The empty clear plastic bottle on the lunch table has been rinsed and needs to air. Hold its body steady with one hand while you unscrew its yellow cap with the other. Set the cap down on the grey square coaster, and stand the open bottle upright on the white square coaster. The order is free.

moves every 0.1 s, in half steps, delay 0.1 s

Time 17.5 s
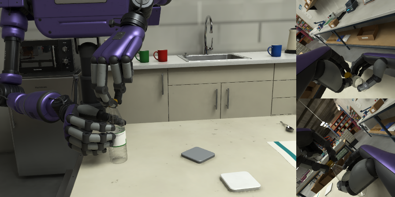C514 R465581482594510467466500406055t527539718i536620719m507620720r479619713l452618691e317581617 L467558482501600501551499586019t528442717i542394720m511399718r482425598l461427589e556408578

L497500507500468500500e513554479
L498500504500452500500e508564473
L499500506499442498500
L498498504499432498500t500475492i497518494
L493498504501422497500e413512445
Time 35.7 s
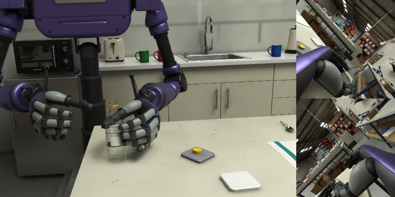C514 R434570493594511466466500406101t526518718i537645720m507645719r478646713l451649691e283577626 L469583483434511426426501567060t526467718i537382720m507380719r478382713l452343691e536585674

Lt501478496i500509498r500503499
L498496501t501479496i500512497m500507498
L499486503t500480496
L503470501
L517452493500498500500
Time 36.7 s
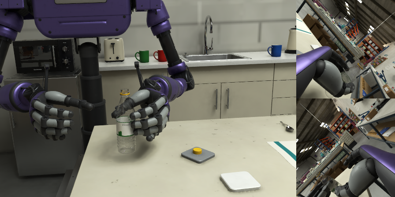C514 R434570493594511466466500406101t526518718i537645720m507645719r478646713l451649691e283577626 L481572477438512422422500562056t527463717i537381719m507381719r478382713l453349693e546581667

L594498464499486498500e504496463
L593496462500486500500e500496461
L594498461500484500500e500496457
L594498461500484500500
L594498461500484500500
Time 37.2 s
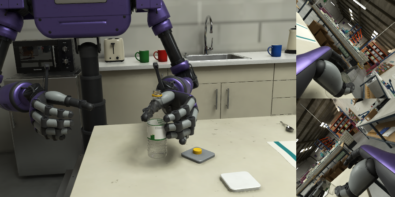C514 R434570493594511466466500406101t526518718i537645720m507645719r478646713l451649691e283577626 L506571466446510417416501555056t527463717i537381719m507381719r478382713l453349693e550579662

L594496461500484500500e495494450
L594498461502484499500
L596498460502484499500
L594500461503484501500e493492442
L593498462500482500500t499480496e485494442
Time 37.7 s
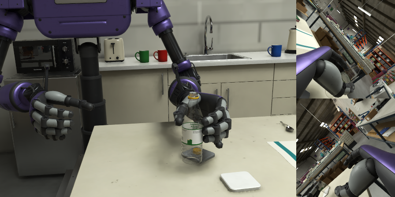C514 R434570493594511466466500406101t526518718i537645720m507645719r478646713l451649691e283577626 L532571454455510411411501545056t527463717i537381719m507381719r478382713l453349693e552577654

L591496463502482499500e464502440
L586498464502484499500
L574502470503486501500
L559506477500488500500
L537510487500490500500
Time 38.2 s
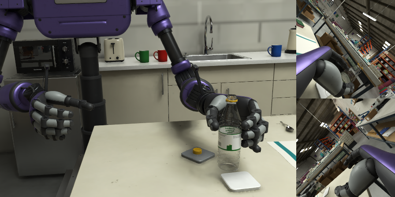C514 R434570493594511466466500406101t526518718i537645720m507645719r478646713l451649691e283577626 L556571443465510407406501535056t527463717i537381719m507381719r478382713l453349693e550576645

L514514496
L503508501
hold
hold
hold
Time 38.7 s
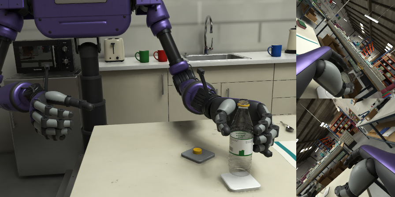C514 R434570493594511466466500406101t526518718i537645720m507645719r478646713l451649691e283577626 L561574440468510406405501532056t527463717i537381719m507381719r478382713l453349693e546577642

L499502503502498499500
L499506503
L499512503
L501516502
L501516502e480500475
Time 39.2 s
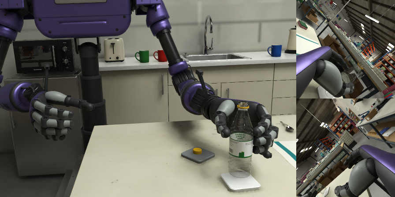C514 R434570493594511466466500406101t526518718i537645720m507645719r478646713l451649691e283577626 L561575440470511405405501531056t527463717i537381719m507381719r478382713l453349693e544577642

L501514502
L501512502
L501510502
hold
L499500503501498502500
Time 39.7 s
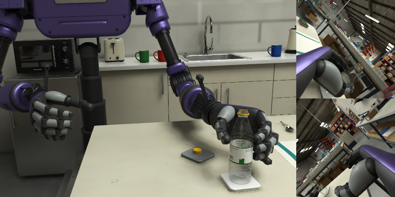C514 R434570493594511466466500406101t526518718i537645720m507645719r478646713l451649691e283577626 L561580440469511405405501531056t527463717i537381719m507381719r478382713l453349693e541578641

L499502503
hold
hold
hold
L499496503
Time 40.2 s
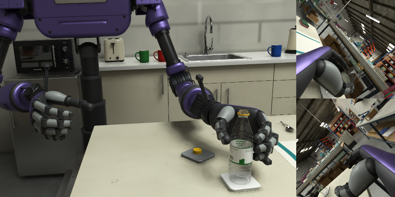C514 R434570493594511466466500406101t526518718i537645720m507645719r478646713l451649691e283577626 L561580440470511405405501530056t527463717i537381719m507381719r478382713l453349692e540578641

hold
hold
hold
L499500503t499488498i499507499m500504499r500502499l499497499
L501502502499502498500t500498500i500501500m500501500r500501500l500499500
Lt500501500i500499500m500499500r500499500
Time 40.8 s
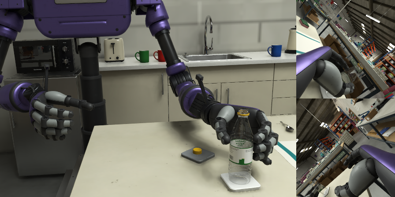C514 R434570493594511466466500406101t526518718i537645720m507645719r478646713l451649691e283577626 L561580440470511405405500530056t527463717i537381719m507381719r478381713l453349693e541578641

L502502503501500502500t500502500i500497500m500497500r500497500l500496499
Lt500502500i500496500m500496500r500496500l500497499
Lt499505500i500491500m500491500r500493500l500494498
L498496501t499514500i500483500m500483500r501489500l500488496
L499494503t499518500i500480500m500480500r500479500l499480492
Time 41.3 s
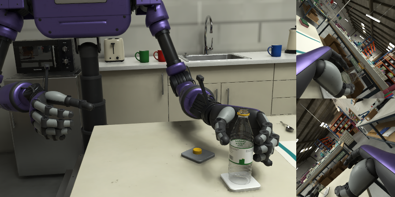C514 R434570493594511466466500406101t526518718i537645720m507645719r478646713l451649691e283577626 L561581440469511405405500531066t527467718i537376719m507375719r478377713l453347692e541578641

L503494512t500512500i500485500r500482500l499484494
L507494524t500503500m500493500r499487500l499492496
L514492546r500495500l499499499
L521486563l500503501e523500538
L526480574l501506503e536496550
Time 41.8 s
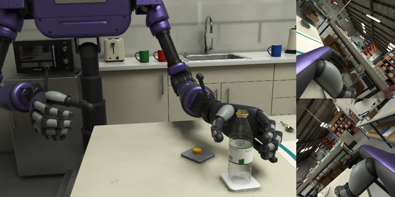C514 R434570493594511467466500406101t526518718i537645720m507645719r478646713l451649691e283577626 L562580445470512405405500530100t526482718i537355720m507355719r478355713l452330685e543579646

L525474577497502499500l501506503e540494553
L527470576l500506503e542490551
L525466573e540486548
L521464560l500504502e535486537
L517470547l500505502e526488524
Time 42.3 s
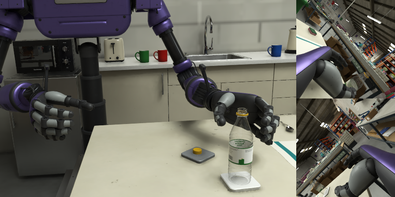C514 R434570493594510467466500406101t526518718i537645720m507645719r478646713l451649691e283577626 L569574464471512405404500530100t526481718i537355720m507355719r478354713l452338689e556576666

L511480531l500504501e514492507
L508486519l500506501e505498497
L505492511l500506500e498502487
Ll499502500e494504480
Ll500503500
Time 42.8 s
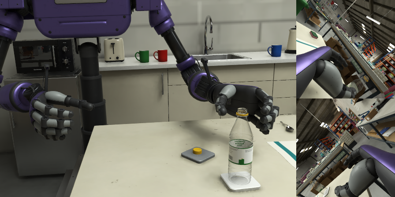C514 R434570493594511466466500406101t526518718i537645720m507645719r478646713l451649691e283577626 L571569472470512405405500531100t526481718i537355720m507355719r478354713l452347691e561574673

L499498503
hold
hold
hold
hold
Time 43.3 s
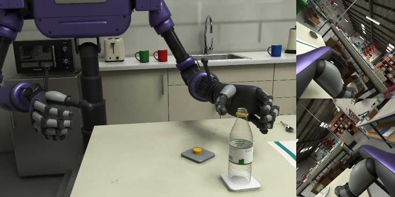C514 R434570493594511466466500406101t526518718i537645720m507645719r478646713l451649691e283577626 L571569472469511405405500531100t526481718i537355720m507355719r478354713l452350691e561574673

hold
hold
hold
hold
hold
